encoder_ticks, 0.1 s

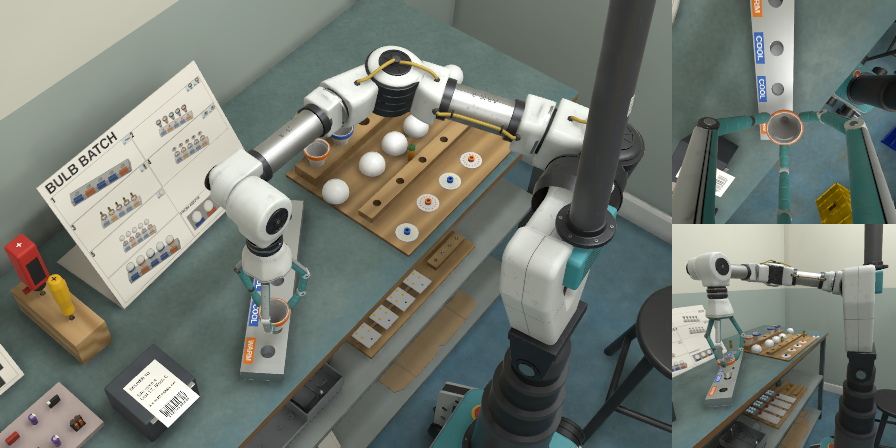R joints 104 -11 -91 72 -81 90 83, 424 257 128, -1 -1 -100, -100 -1 1, 50, tips 0 -30 199, 27 16 199, -28 17 199. Torso joints 292. Base. Camera -160 900 1488, 35 -50 -79, -82 -57 0
3227,1924,1010,2869,1129,3076,2988,50,0,-30,199,27,16,199,-28,17,199,292,0,0,2048

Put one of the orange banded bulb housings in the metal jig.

3219,1883,1005,2834,1121,3066,2954,35,0,-15,195,6,5,193,-7,4,193,292,0,0,2048
